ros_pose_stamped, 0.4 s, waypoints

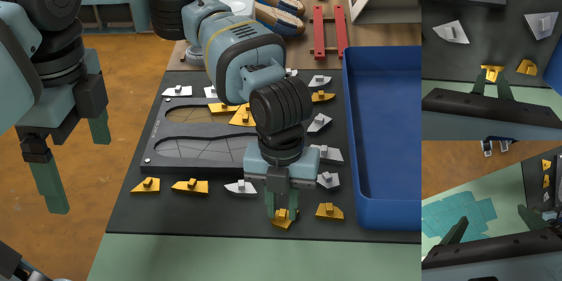R 424 -145 299, 0 0 -100, 0 100 0, 110. L 615 98 26, 0 0 -100, 100 -4 0, 23. Base. Camera 715 -590 695, -23 77 -60, 97 23 -9
right_pose: {position: {x: 0.4240, y: -0.1447, z: 0.2989}, orientation: {x: 0.000, y: -1.000, z: 0.000, w: 0.000}}
right_gripper: {position: 0.1100}
left_pose: {position: {x: 0.6147, y: 0.0981, z: 0.0261}, orientation: {x: -0.720, y: -0.694, z: -0.002, w: 0.001}}
left_gripper: {position: 0.0234}
base: {forward: 0.0000, left: 0.0000, turn_left: 0.000}

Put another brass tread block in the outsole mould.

right_pose: {position: {x: 0.4239, y: -0.1447, z: 0.2989}, orientation: {x: 0.000, y: -1.000, z: 0.000, w: 0.000}}
left_pose: {position: {x: 0.6141, y: 0.0982, z: 0.0248}, orientation: {x: -0.720, y: -0.694, z: -0.002, w: 0.001}}
